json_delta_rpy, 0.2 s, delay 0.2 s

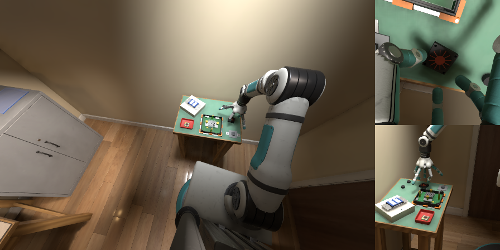R 623 43 57, -1 0 -100, 86 -51 -1, 58, tips 0 -38 147, 113 -37 129, 22 30 146, -21 30 146, -112 -36 130. Camera 7 208 834, 48 16 -86, 31 -95 0

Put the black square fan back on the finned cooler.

{"arm": {"position": {"x": -0.1, "y": 0.1, "z": -6.4}, "rotation": {"roll": 0.0, "pitch": 0.0, "yaw": 0.6}}}
